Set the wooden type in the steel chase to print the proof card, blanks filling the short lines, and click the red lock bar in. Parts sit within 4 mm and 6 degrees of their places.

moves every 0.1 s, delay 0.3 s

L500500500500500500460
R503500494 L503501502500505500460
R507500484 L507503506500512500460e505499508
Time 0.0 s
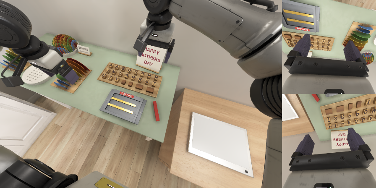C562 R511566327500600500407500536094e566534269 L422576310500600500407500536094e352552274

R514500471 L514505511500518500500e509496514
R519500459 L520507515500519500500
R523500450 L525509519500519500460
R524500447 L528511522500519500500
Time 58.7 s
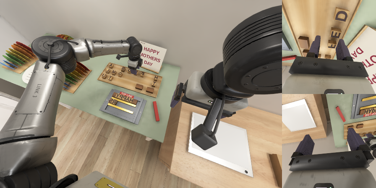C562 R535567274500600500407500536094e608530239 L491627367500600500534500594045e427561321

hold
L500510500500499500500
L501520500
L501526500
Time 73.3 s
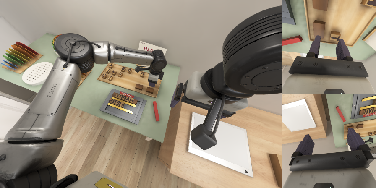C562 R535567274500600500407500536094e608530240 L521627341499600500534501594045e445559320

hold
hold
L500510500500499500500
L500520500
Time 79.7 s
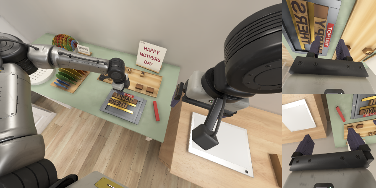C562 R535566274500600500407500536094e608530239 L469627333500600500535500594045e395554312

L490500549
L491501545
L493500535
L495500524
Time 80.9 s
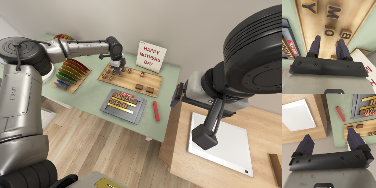C562 R535566274500600500407500536094e608530239 L462627365500600500534500594045e401558315

L478495508
L485497506
L492499503
hold
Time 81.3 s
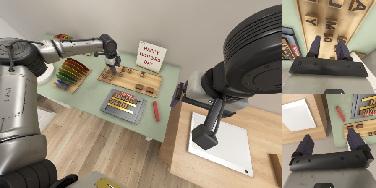C562 R535566274500600500407500536094e608530239 L453625368500600500534500594045e397557313

hold
hold
L506501498
L513503495
L521505492
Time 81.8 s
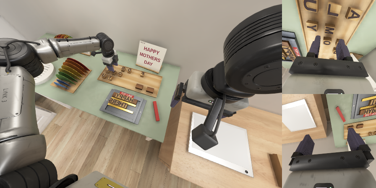C562 R535566274500600500407500536094e608530239 L451625369500600500534500594045e395557313

L525506491501501500500
L522505492
L516503494
L508501497
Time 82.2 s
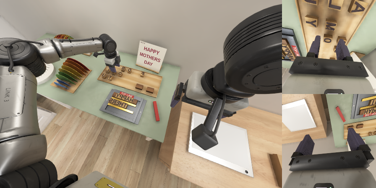C562 R535566274500600500407500536094e608530239 L457626367500600500534500594045e399558315

hold
hold
L499510500e502501501
L500520500
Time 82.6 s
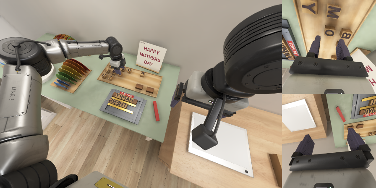C562 R535566274500600500407500536094e608530239 L463627365500600501535499594045e401558315

L500525500499499499500
L500524500499499499480
L500516500
L500508500
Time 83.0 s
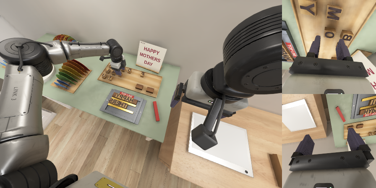C562 R535567274500600500407500536094e608530239 L463633365500600500535500594045e403561316

L500503501
hold
hold
hold
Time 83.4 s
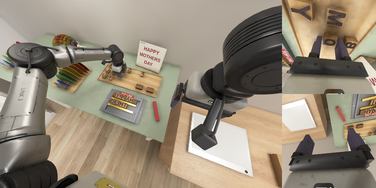C562 R535567274500600500407500536094e608530240 L463639365500600500534500594032e403563317

L500501499500500500493
L500501499500500500504
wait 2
L500490499
L501480497
L504472488e494481496
L508473475e490481494
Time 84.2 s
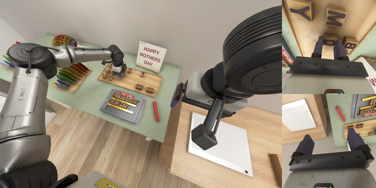C562 R535567274500600500407500536094e608530239 L462639365500600500534500594031e403563316

L513481460e489486494
L516492450e491490495
L517498446500501500500e494490496
L517500447
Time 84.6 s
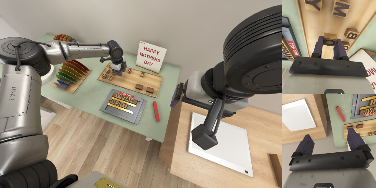C562 R535566274500600500407500536094e608530239 L465628358501600500534499594031e399556314

L517500446
L517500446
L517500446
L517501447e515493504
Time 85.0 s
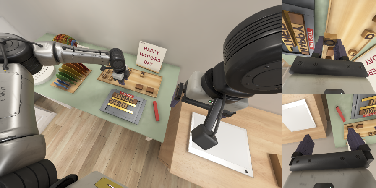C562 R535566274500600500407500536094e608530239 L472627335500600501535499594031e398553313

L517503448
L516505452
L511509465
L507512479
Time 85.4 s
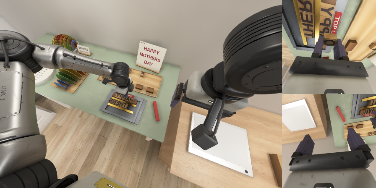C562 R535566274500600500407500536094e608530239 L479627310500600501535499594031e403550315

L503509491
L501504497
hold
hold
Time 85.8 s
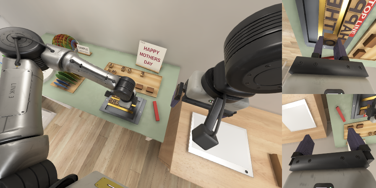C562 R535566274500600500407500536094e608530239 L483631300500600500535500594031e409553317

L500507501
L500515501500501501500
L500516500
L499513500500500500500
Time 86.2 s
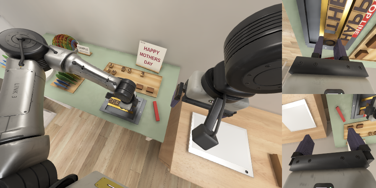C562 R535566274500600500407500536094e608530239 L483632300500600500535500594031e409553317

L497508501
L495504502500500500510
L497501502500500500505
hold
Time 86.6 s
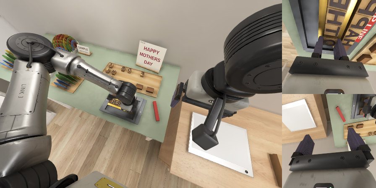C562 R535566274500600500407500536094e608530239 L482637300500600500535500594031e410557318

hold
hold
L500500501
hold
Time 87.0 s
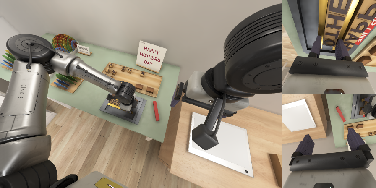C562 R535566274500600500407500536094e608530240 L481638300500600500535500594041e409557318

hold
hold
hold
L500500500
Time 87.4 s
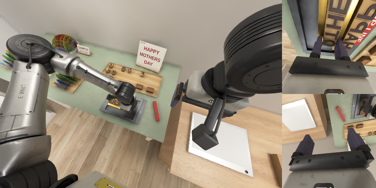C562 R535566274500600500407500536094e608530239 L481638300500600500535500594036e409557318

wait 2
L500491500
L499481502e495486497
L495475511e488483494
L490477522500500500509e481486492
L484484535e475492490
L480492543
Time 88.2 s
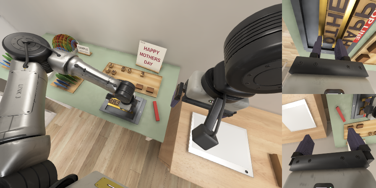C562 R535566274500600500407500536094e608530240 L481633301500600500535500594036e407553317

L478498547
L478500548500499500500
L478501548
L478500548
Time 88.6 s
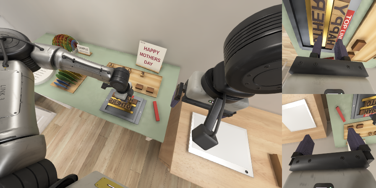C562 R535566274500600500407500536094e608530239 L474627316500600500535500594039e397551313

L478500548e495501498
L478500548
L479500548
L479500547
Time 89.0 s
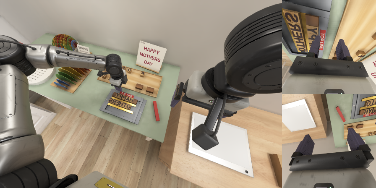C562 R535566274500600500407500536094e608530239 L465627336500600499534500594045e392554311

L480500546
L481500542
L485500533
L490500523
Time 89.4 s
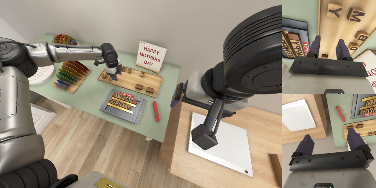C562 R535566274500600500407500536094e608530239 L456627356500600499534500594045e393557312

L496501512
hold
hold
hold
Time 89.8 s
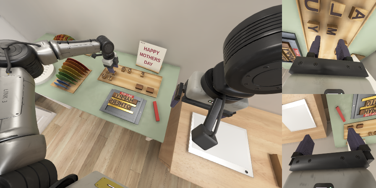C562 R535566274500600500407500536094e608530239 L450627369500600500534500594045e395559313

L500509499e502500501
L500519499
L500525499
L500523500500500500480
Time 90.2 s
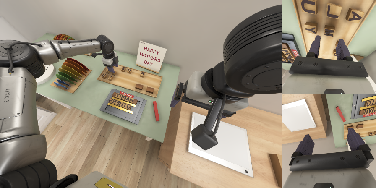C562 R535566274500600500407500536094e608530239 L450629369500600500534500594045e396559313

L500516500
L500509500
hold
hold
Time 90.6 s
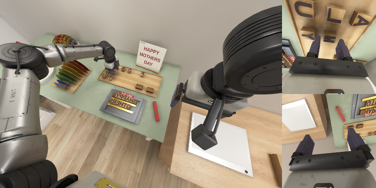C562 R535567274500600500407500536094e608530240 L450637369500600500534500594045e397563314

hold
hold
hold
L500500500500500500493
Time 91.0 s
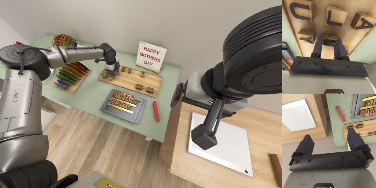C562 R535567274500600500407500536094e608530240 L450639369500600500534500594031e397563314

L500500500500500500504
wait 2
L500490500
L501479498
L507472488e494484496
L513474475e492481494
L521482462e492484494
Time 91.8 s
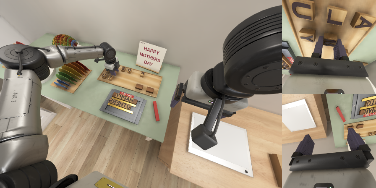C562 R535567274500600500407500536094e608530240 L451635369500600500535500594031e396562314

L525492454e495490496
L527499450e498493498
L527501449e502494500
L527501449e507494502
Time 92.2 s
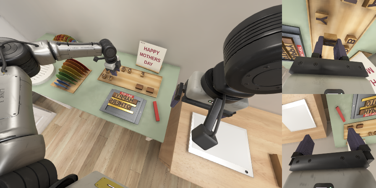C562 R535566274500600500407500536094e608530239 L460626352500600501534500594031e393555312

L527501450
L528500450
L528499450
L527500450e525495508
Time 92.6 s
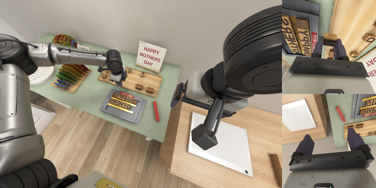C562 R535566274500600500407500536094e608530239 L469627333500600500534500594031e395552312

L527501450e528492508
L527502452
L524505456
L518510467
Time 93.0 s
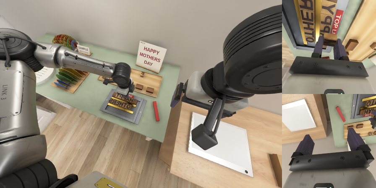C562 R535566274500600500407500536094e608530239 L481627313500600500534500594031e405550315

L511513480
L504509492
L501503498
hold
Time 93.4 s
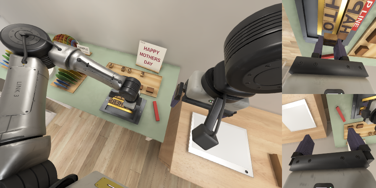C562 R535566274500600500407500536094e608530239 L488630298500600500534500594031e416551318

L500500500
L500502500
L500508500
L499514500500501500500
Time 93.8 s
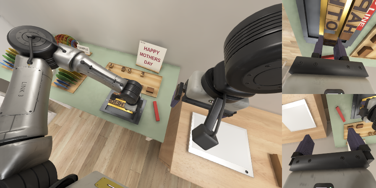C562 R535566274500600500407500536094e608530239 L489631298500600500534500594031e417552318

L499515500
L499512501
L497508501
L496505502500500500510
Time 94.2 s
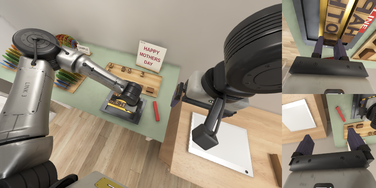C562 R535566274500600500407500536094e608530239 L488636298500600500535500594031e417555319

L497502502501500500505
hold
hold
hold
